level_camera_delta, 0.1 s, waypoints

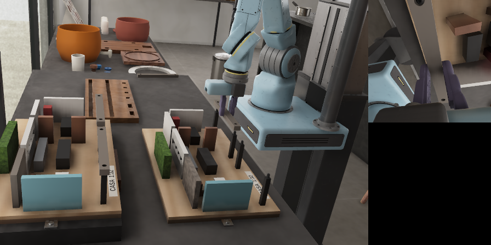R 170 386 1008, 0 100 0, -98 0 -22, 18. Base. Camera 508, 4 40 92, 99 -11 0

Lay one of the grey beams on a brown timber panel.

R500510502500500500494 B500500500
